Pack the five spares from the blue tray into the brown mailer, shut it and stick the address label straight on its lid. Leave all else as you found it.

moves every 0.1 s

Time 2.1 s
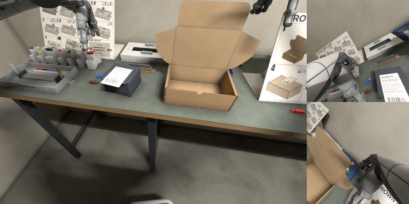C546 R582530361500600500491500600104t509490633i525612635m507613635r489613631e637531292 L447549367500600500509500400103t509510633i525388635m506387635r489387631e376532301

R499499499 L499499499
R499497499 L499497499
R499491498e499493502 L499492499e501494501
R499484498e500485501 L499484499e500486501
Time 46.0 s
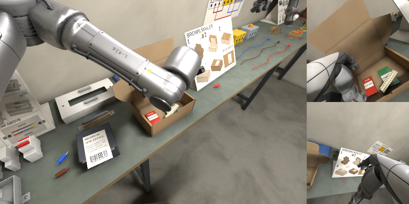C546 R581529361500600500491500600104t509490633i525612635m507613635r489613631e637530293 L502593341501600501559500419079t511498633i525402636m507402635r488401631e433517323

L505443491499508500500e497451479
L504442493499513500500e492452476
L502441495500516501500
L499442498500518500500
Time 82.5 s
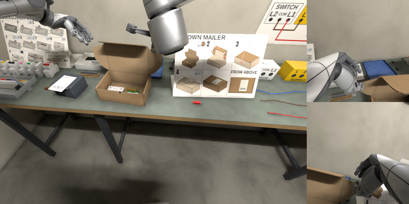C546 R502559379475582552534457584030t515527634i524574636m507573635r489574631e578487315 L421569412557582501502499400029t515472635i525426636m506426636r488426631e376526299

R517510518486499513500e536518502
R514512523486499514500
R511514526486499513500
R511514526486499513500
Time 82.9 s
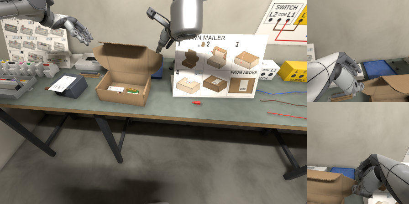C546 R506565388458584534538483591030t515527634i524574636m507573635r489574631e592495316 L421569412557582501502499400029t515472635i525426636m506426636r488426631e376526299

R510512523488500512500
R508509518491500510500
R506506512494499507500
R503503506496499504500
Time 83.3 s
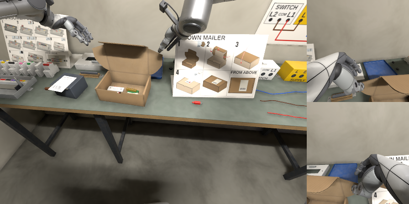C546 R509569395448582523539499592030t515527634i524574636m507573635r489574631e597503317 L421569412557582501502499400029t515472635i525426636m506426636r488426631e375526298

R501501502498500502500
hold
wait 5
L501498498
hold
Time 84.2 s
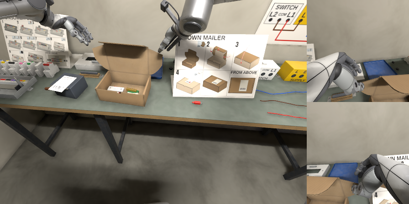C546 R509569395447582522539501592030t515527634i524574636m507573635r489574631e598504318 L421569412557582501502499400029t515472635i525426636m506426636r488426631e376526298

hold
hold
R495511505499498501500t500502501i500495500m500497501r500497500 L510510500499501499500t501495500i500505500m501504500r500503500
R489523510498496502500t501503501i500494500m500496501r500495500 L519522502498501499500t501494500i500507500m501506500r500504500
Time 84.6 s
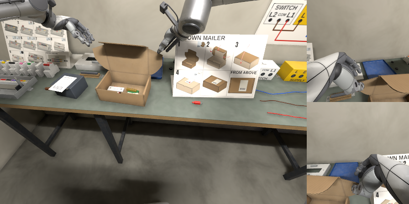C546 R507572397446582520537502593028t515528634i525571636m507572635r489573631e597505319 L423572413558582500501499400025t515470635i525429636m506428636r488427631e376527300

R487528510t501504500i500493499m500495500 L521527502498501499500t501494500r500504500
R488522505t501505500i500493500m500494500r500495500e485510512 L517523498t501495500i499507500m500506500r500504500
R492511499t501505500i500494500m500494500r500495500 L510512495t501495500i499507500m500506500r500504500
R496502497i500495500m500495500r500495500 Lt501495500i500507500m500506500r500504500
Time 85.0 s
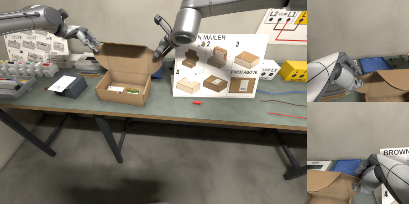C547 R503580398445581518536503593015t516533634i525563636m507565636r489566631e592509323 L429580412558581498501497400010t516463635i525437636m507436636r488433631e377530301

Rt501504500i500494500m500494500r500495500 Lt501495500i500507500m500506500r500504500
Rt501505500i500494500m500494500r500495500 Lt501495500i500507500m500506500r500504500
Rt501505500i500494500m500494500r500495500 Lt501495499m500506499r500504500
Rt501505500m500494499r500495500 Lt500498499i500503499m500501499r500505500
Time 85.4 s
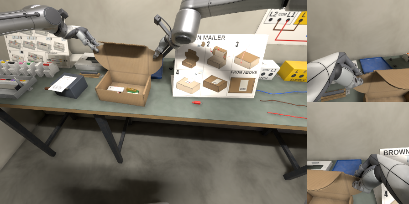C546 R503580399445581519536503593003t517539634i525557636m507558636r489560631e592509323 L429580412558581498501497400001t517460635i525444636m507441636r488437631e377530301

Rt501505500r500495500 Lt501494498i499504498m499501499r500508500
Rt500502499i500498499m500499499r500499500 Lt501489496i499505497m499502498r500510500
Rt501507497i499496498m499499499r500499499 Lt501486496i499504498m500503499r500501500
Rt501511496i499494498m499497499r500498499 L501499499t502485495i500502498m500502499r500502499
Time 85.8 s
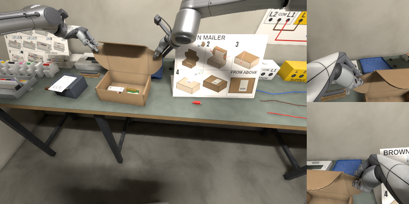C546 R503580399445581519536503593000t517539634i524555635m506557635r489559631e592509324 L429580412558581498501497400000t517460635i524447635m506443634r488442632e377530301

Rt501512496i499494498m500497499 Lt501487496r501503499
Rt501511497r500498499 Lt501487496r501502499
Rt501511497 Lt501487496r500502499
Rt501511497 Lt501487496r500503499
Rt501511496m499497498
R501499498t501511496 L501499498500499500500
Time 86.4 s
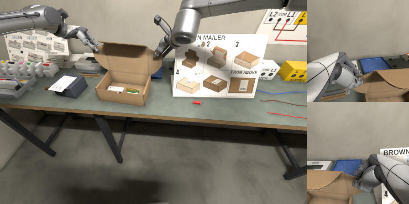C546 R503580399445581519536503593000t517540634i525554635m506557635r489559631e592509323 L429580412558581498501497400000t517460635i525447635m506443635r489442632e377530301

R500499494501504501500t501511497 L500499494501494499500
R499499490503510502500t501511497 L499499488502489498500e493482488
R497499487504513503500t501511497m500497499 L498499483503485497500e492474483
R496500487505514504500t501511496 L498500482503483495500e489483482
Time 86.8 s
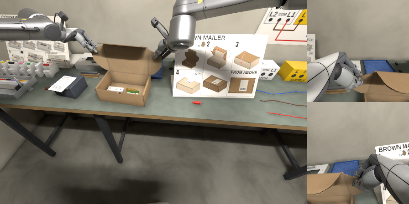C546 R502580396445578529548501588000t517540634i525554635m506557635r489559631e590508324 L428580408560580511517500402000t517460635i525447635m506443635r489441633e374523296

R496500489504515504500t501511496r500498499 L501501482502483493500t501487496i499501499r500504498e483505483
R495500490504516505500t501511496 L504502483502483492500
R492500490504517504500t501511496 L506501484502482493500
R491500490503518503500t500511497 L507500485502481495500
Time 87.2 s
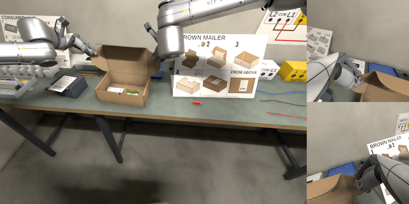C546 R500580392450573546567499574000t517541634i525554635m506557635r489560631e584507326 L429580402561574528542500409000t517459635i524445636m506443634r489443632e366528288

R489500490502518503500t500511497r500498499 L509500485501481497500t501487495i500503498r500502499
R488500490502517503500t500510497i498494498 L510500486501481498500t501488496i500504498
R487501490504516503500t500510497i498492497 L512500485502481497500
R486502490505516503500t500509497r499500500 L514501485503482496500t501489496m500502499
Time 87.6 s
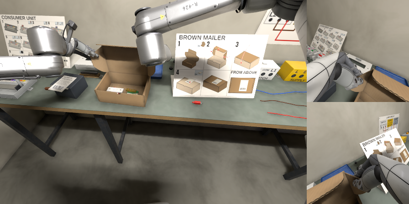C546 R497580389460569561583500555000t517542634i525557636m506557635r489558630e571508329 L431580397553571546566500424000t517459634i525444636m506443634r489444631e363535287

R485503490506516503500t500509497r500501500 L515502484504482495500t501489496i499505497m500501499e507513512
R485504490508515504500t500509497 L515502484505482495500t501489496i499506497
R486505490510513504500t500509497m500498499 L516503484507484495500t501489496e507525514
R487506490512511504500t500509497 L517505485509485494500t501489496i499507497e507539515
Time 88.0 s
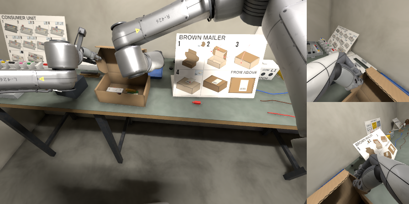C546 R492581386471558576593499536000t517541634i525558637m506555635r489559630e556511332 L435581392544562565583501444000t517460634i525442637m506444633r489444631e365541291

R488508490513509503500t500509497m500499500e463513503 L516506486511487494500e509551514
R489510489514507502500t500509497e460510500 L515507487513489494500e510559511
R491513487516503501500t499509497e458507497 L512510486516494495500e507563501
R494517485516499499500t499508497e458507495 L507514485518498496500e503564490
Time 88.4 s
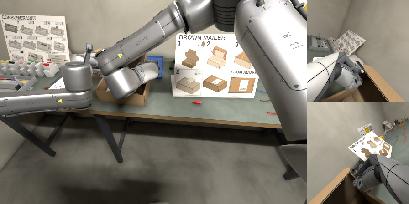C546 R490584381477539589596495527002t517542634i526561637m506558636r489559630e541514332 L438584387537544582590504457002t517459634i526439637m506443634r489444631e368563294

R496519484514497498500t499508498e460507494 L503518482518502498500e498558480
R498522484511496497500t501509497m500495498e462509493 L501520482516505500500e495550473
R500525484508494497500e466511493 L500523482512506502500e494546469
R502527485505494496500t501510496e474516496 L498526483508507503500e494543465
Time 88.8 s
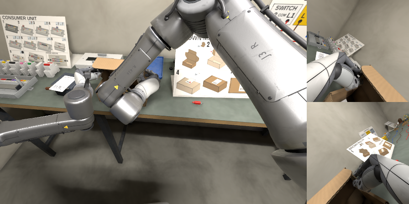C546 R490591376474526593595488530002t517541634i526561637m507558636r489559630e527517329 L437590381540528587589511456002t517460634i526439637m506444633r489444631e366584284

R502526488503496496500 L498527486506506503500e497537468
R501524491502497496500 L499525489504504503500t502489497i497511496e500532473
R501517494501498497500 L501517494502502503500e501523482
R500510497 L501509497501502502500e502515489
